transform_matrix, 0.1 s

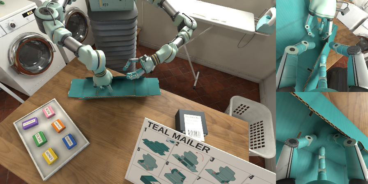R 568 -80 840, -14 9 -99, 1 100 9, 33, tips 0 -24 146, 21 12 146, -22 12 146. L 531 42 901, 16 -92 -37, -58 -39 72, 36, tips 0 29 147, 25 -14 146, -20 -8 144. Base. Camera 1059 -16 1466, -57 13 -81, 16 99 5
right matrix: -0.990 0.007 -0.141 0.568 -0.005 0.996 0.086 -0.080 0.141 0.085 -0.986 0.840; gripper: 0.033; thumb: 0.000 -0.024 0.146; index: 0.021 0.012 0.146; middle: -0.022 0.012 0.146
left matrix: 0.798 -0.581 0.158 0.531 -0.101 -0.388 -0.916 0.042 0.594 0.715 -0.368 0.901; gripper: 0.036; thumb: 0.000 0.029 0.147; index: 0.025 -0.014 0.146; middle: -0.020 -0.008 0.144
base: 0.000 0.000 0.000

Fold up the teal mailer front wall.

right matrix: -0.988 0.003 -0.156 0.565 -0.011 0.996 0.086 -0.080 0.155 0.087 -0.984 0.828; gripper: 0.040; thumb: 0.000 -0.030 0.148; index: 0.023 0.013 0.146; middle: -0.023 0.014 0.148
left matrix: 0.790 -0.594 0.149 0.508 -0.108 -0.374 -0.921 0.044 0.603 0.712 -0.359 0.908; gripper: 0.041; index: 0.024 -0.014 0.146; middle: -0.022 -0.019 0.147
